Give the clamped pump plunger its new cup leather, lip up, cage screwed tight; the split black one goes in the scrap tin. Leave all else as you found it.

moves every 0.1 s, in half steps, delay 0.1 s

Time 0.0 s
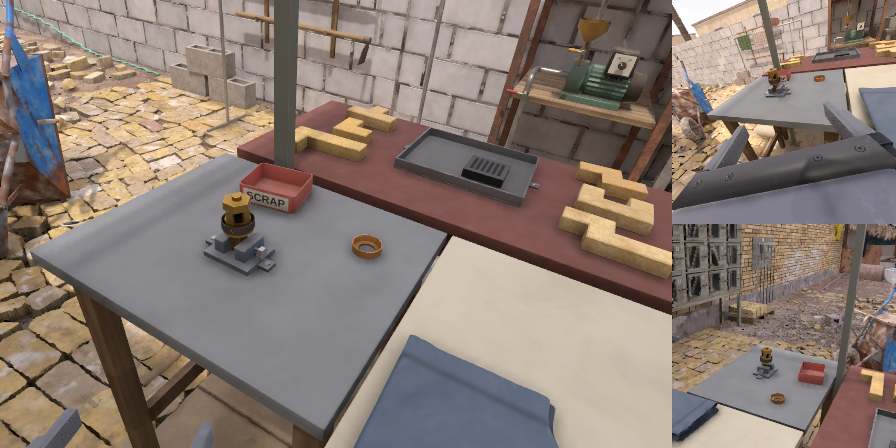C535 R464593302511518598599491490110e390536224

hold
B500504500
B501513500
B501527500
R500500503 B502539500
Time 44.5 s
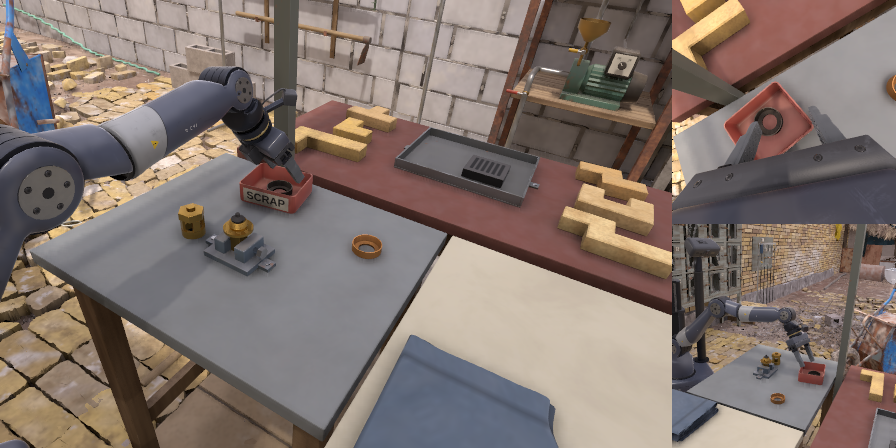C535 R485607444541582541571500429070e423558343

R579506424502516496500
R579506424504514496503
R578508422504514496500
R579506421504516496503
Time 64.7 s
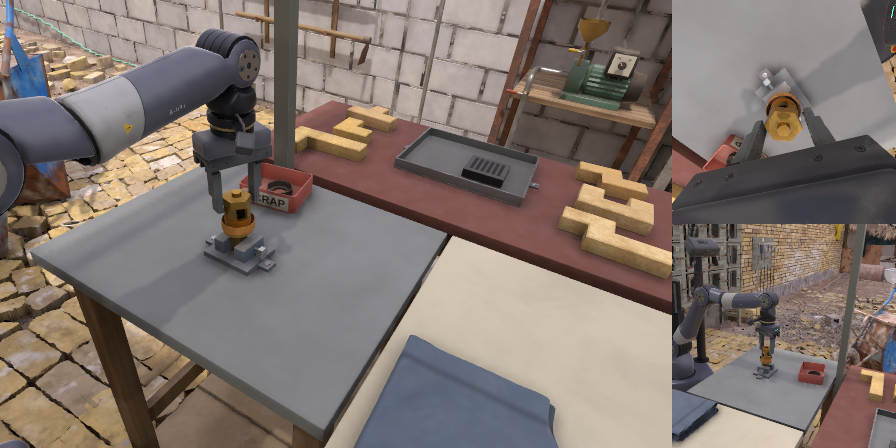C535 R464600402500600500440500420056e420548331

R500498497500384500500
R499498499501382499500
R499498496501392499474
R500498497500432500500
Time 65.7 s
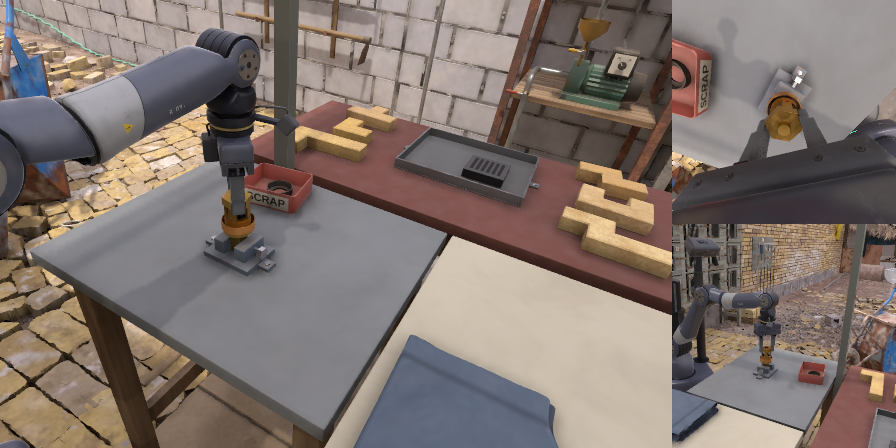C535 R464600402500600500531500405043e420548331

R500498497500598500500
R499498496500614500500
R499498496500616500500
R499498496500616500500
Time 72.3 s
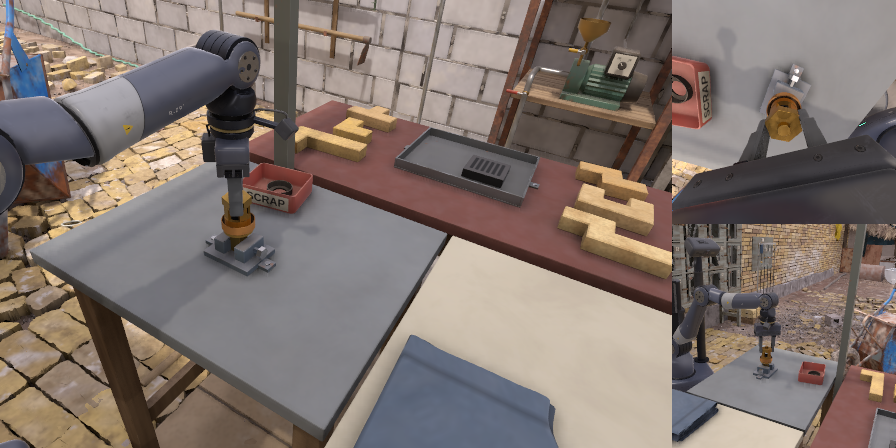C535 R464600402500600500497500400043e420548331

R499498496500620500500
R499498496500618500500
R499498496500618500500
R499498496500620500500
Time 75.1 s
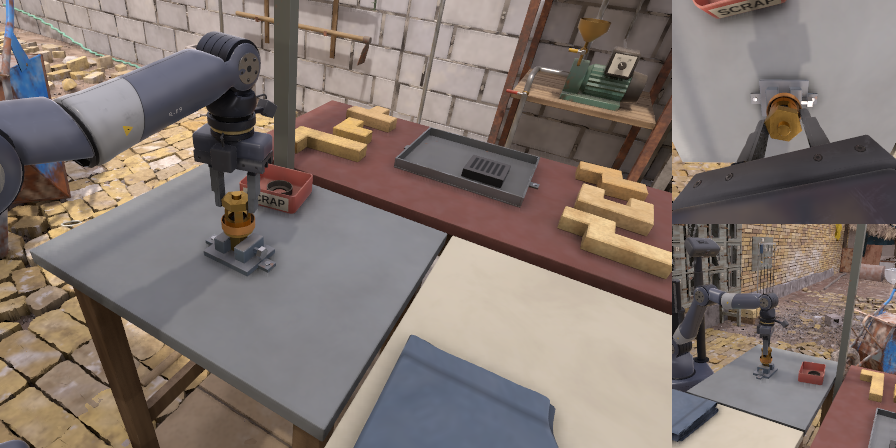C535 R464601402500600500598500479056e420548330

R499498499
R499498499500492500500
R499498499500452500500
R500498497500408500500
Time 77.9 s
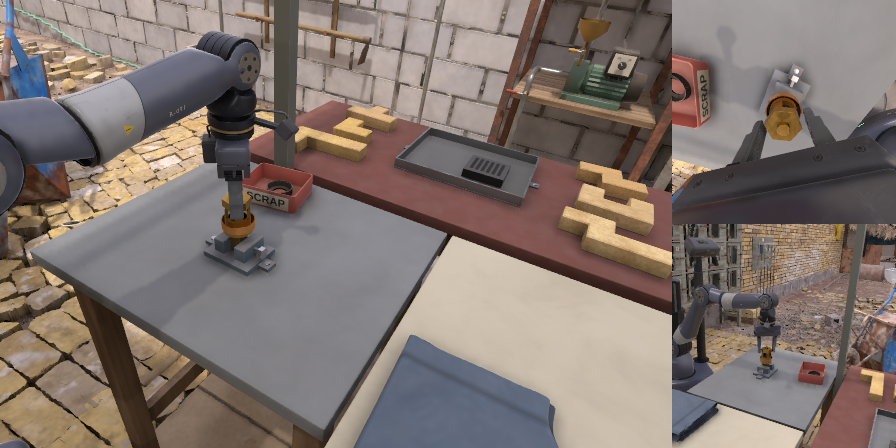C535 R464601402500600500529500404047e420548331

hold
R499496496500500500500
hold
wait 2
R500498497500548500500
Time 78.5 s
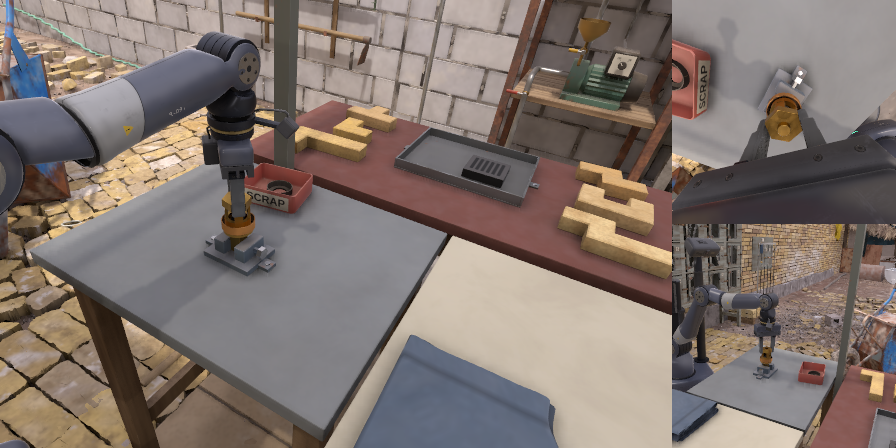C535 R464601402500600500531500405042e420548331

R500498497500598500500
R500498497500616500500
R499498496500616500500
R499498496500616500500
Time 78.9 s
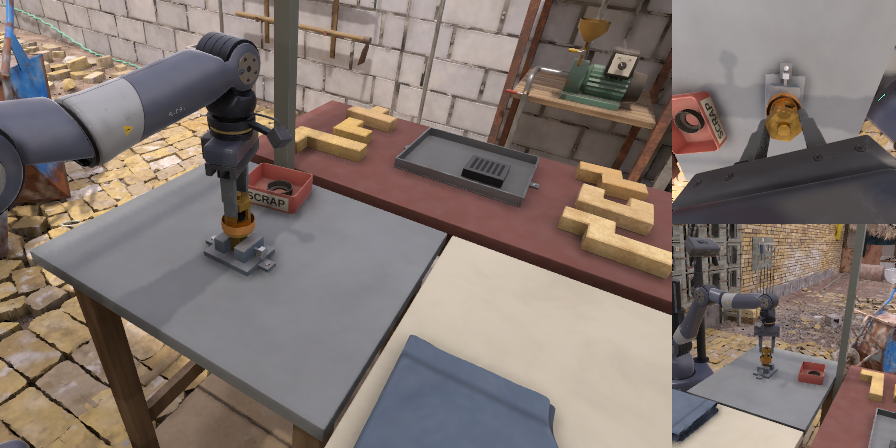C535 R464601402500600500464500407042e420548331

R499498496500616500500
R499498496500618500500
R499498496500618500500
R499498496500616500500
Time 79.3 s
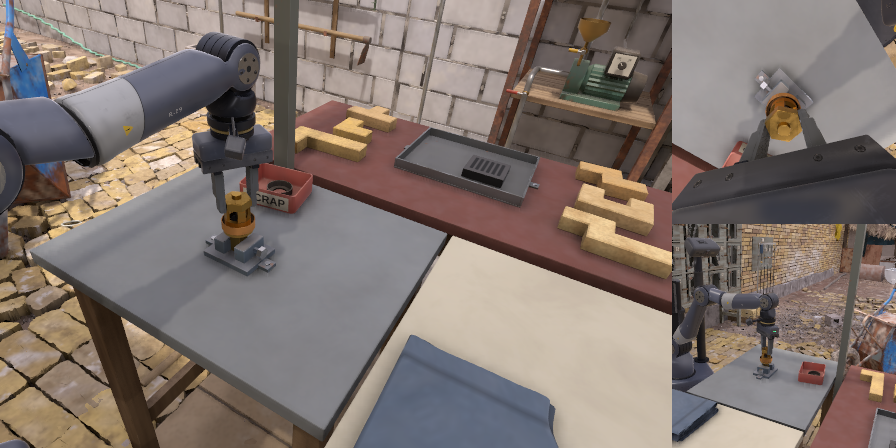C535 R464601402500600500405500467042e420548331

R499498496500618500500
R499498496500618500500
R499498496500616500500
R499498496500614500500
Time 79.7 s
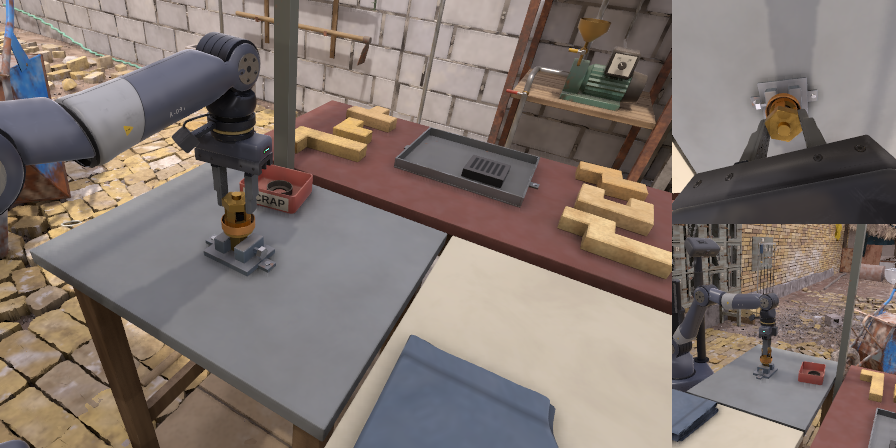C535 R465601402500600500414500552042e420548331

R499498496500616500500
R499498496500618500500
R499498496500618500500
R499498496500616500500
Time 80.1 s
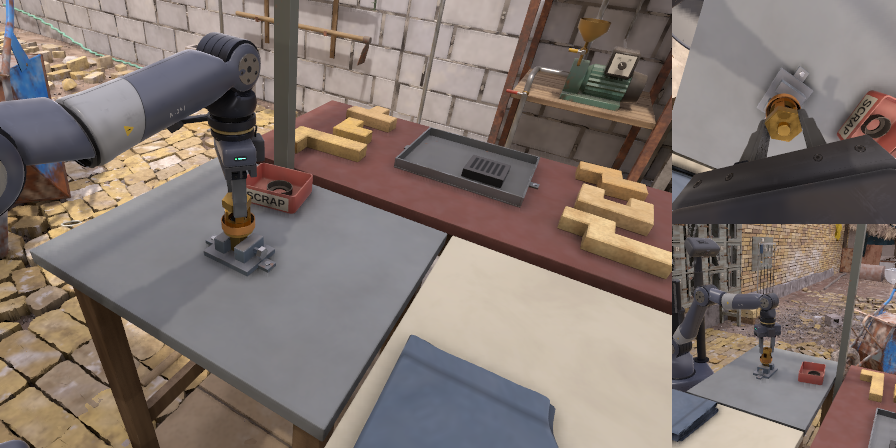C535 R465601402500600500484500599042e420548331

R499498496500618500500
R499498496500618500500
R499498496500618500500
R499498496500618500500
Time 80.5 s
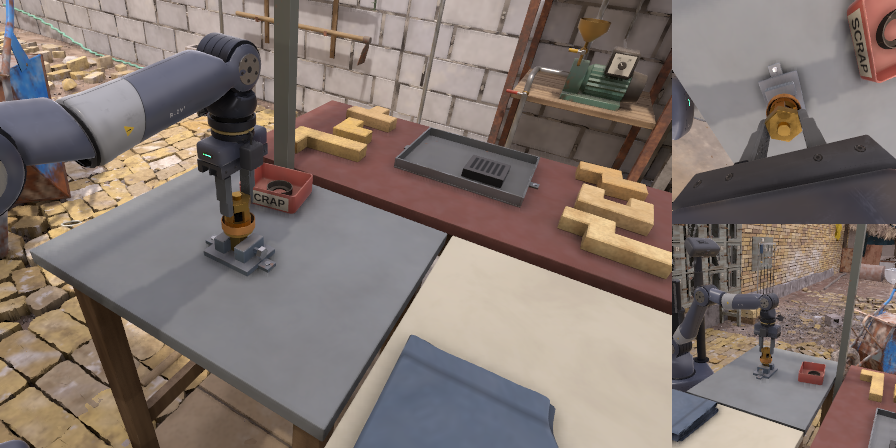C535 R465601402500600500566500576042e420548331

R499498496500616500500
R499498496500618500500
R499498496500610500500
R499498496500570500500
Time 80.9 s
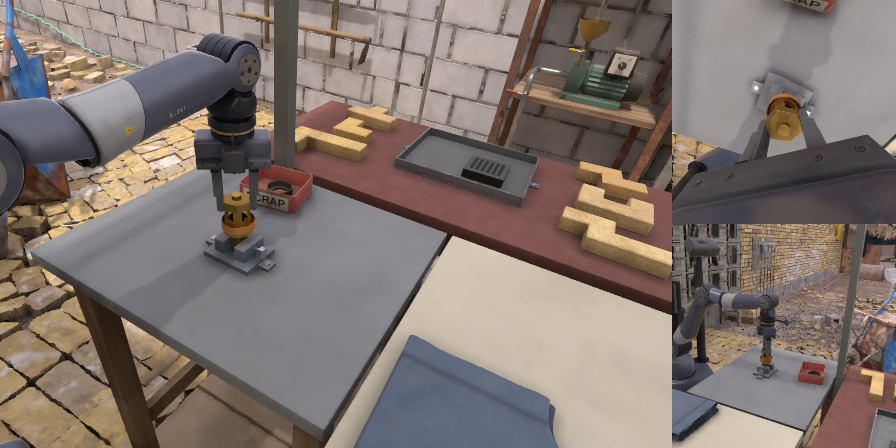C535 R464601402500600500600500499042e420548331

hold
hold
R499496496500500500500
hold
R499496496500500500514
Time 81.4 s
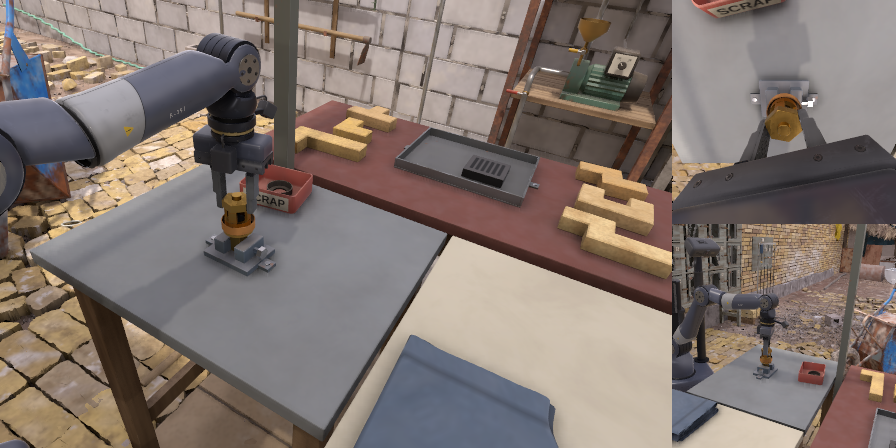C535 R464601402500600500598500478042e420548331

hold
R499498499
hold
R499500499500490500500
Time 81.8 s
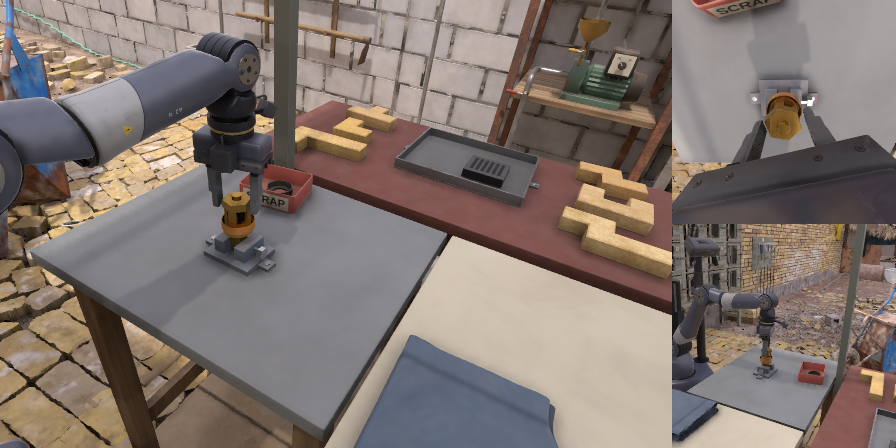C535 R464601402500600500598500478056e420548331

R500498497500450500500
R500498497501408501500
R500498497501390501500
R500498497500384500500
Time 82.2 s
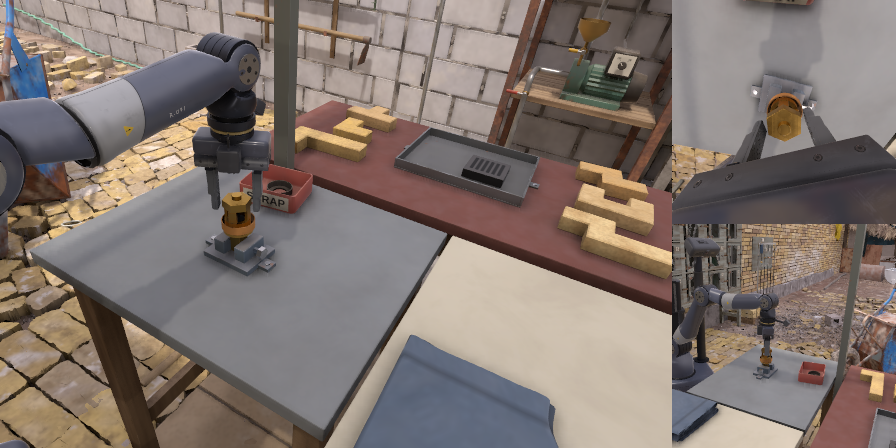C535 R464601402499600500597501524056e420548331

R500498497501382499500
R499498499501382499500
R500498497500382500500
R500498497500384500500
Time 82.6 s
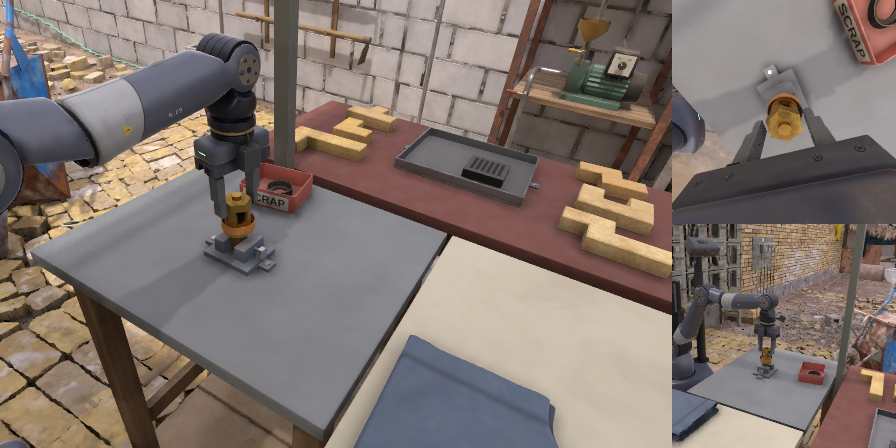C535 R464601402500600500544500590056e420548331

R500498497500382500500
R499498499500384500500
R499500499500384500500
R500498497500384500500
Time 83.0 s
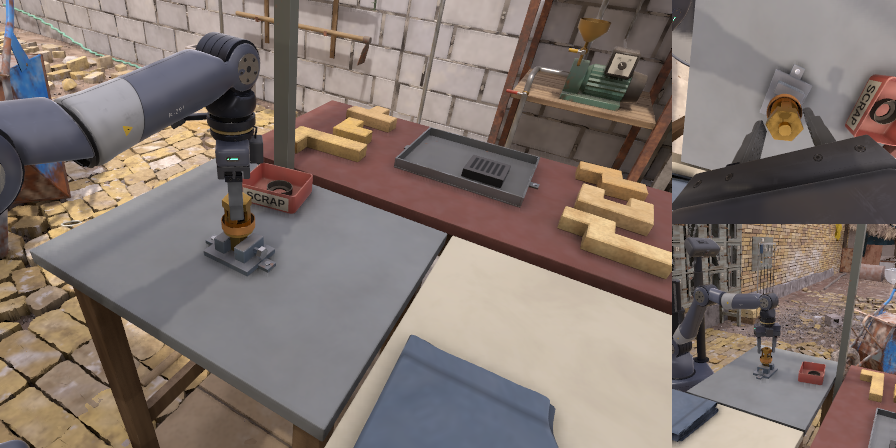C535 R464601402500600500459500591056e420548331

R500498497500384500500
R500498497500382500500
R500498497500384500500
R500498497500384500500
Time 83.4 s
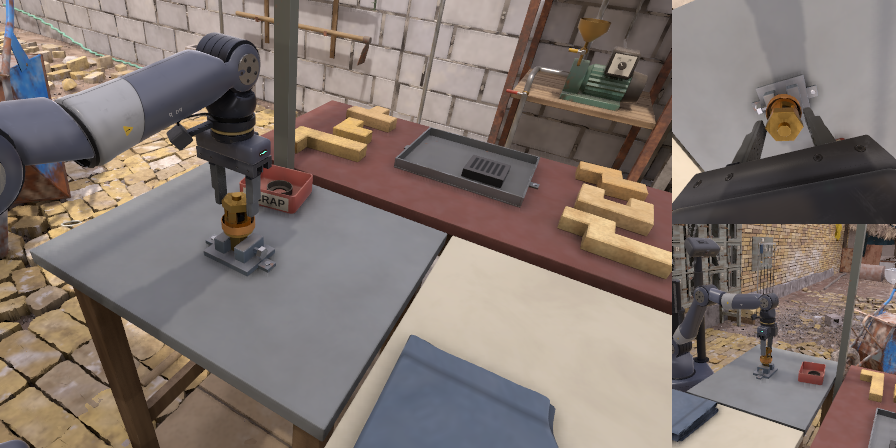C535 R464601402500600500404500527056e420548331

R499498499500386500500
R499498499500384500500
R500498497500382500500
R500498497500386500500
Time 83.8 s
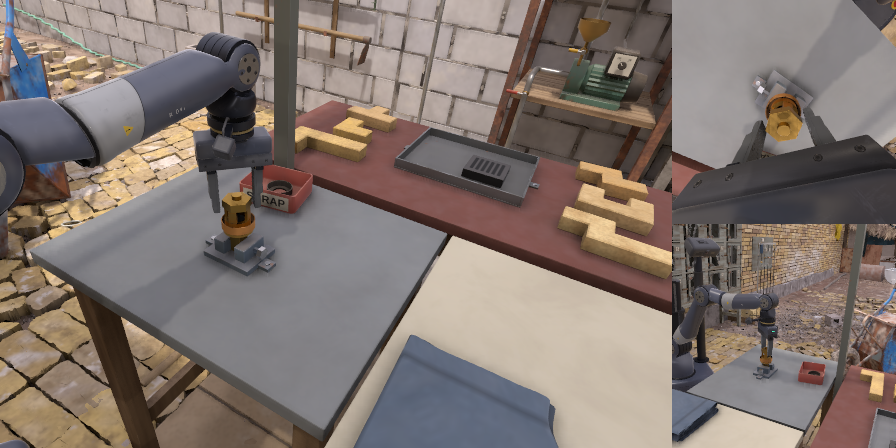C535 R464601402500600500418500443056e420548331

R500498497500386500500
R499498499501382501500
R499498499501384501500
R500500497501392499474
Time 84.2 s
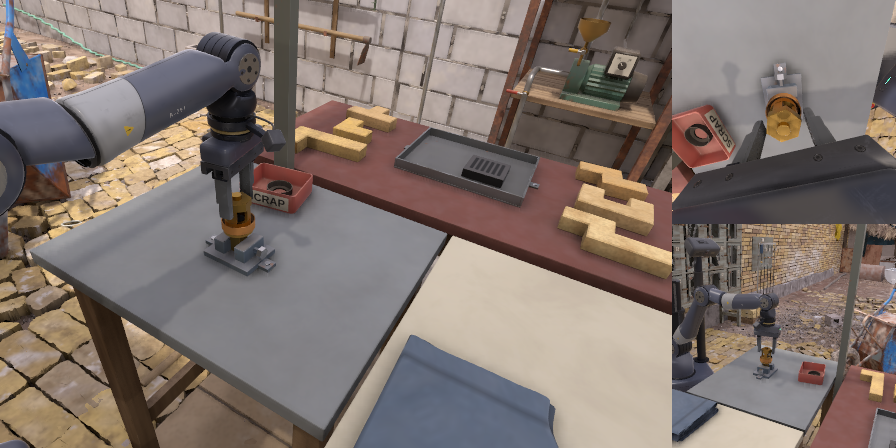C535 R464601402499600500490500401056e420548331

R500498497501432499500
hold
R500498497500496500500
hold
